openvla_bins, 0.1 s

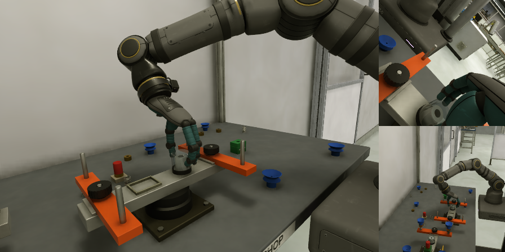R -14 55 409, 6 97 23, 65 14 -75, 43, tips 13 11 105, 18 67 105, 3 67 105. Base. Camera 247, -6 -97 -23

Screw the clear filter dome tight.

128 128 128 128 128 128 135 128 129 128 128 128 128 128 127 128 128 128 128
